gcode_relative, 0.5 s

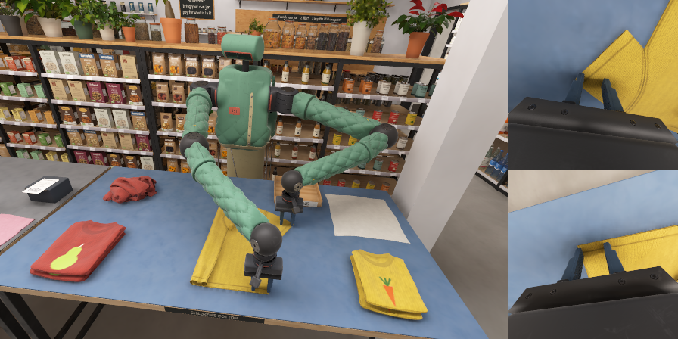R 983 185 14, 0 -1 -100, 0 -100 1, 38. L 667 274 14, 0 0 -100, 0 -100 0, 33. Base. Camera 1469 173 711, -87 -6 -49, -9 99 5

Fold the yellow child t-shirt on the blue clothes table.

T1 G91 G1 X0.0 Y-5.3 Z-0.6 A0.3 B0.1 C0.1 S18.0
T2 G91 G1 X-0.1 Y-4.8 Z-0.9 A0.0 B-0.1 C0.0 S17.7
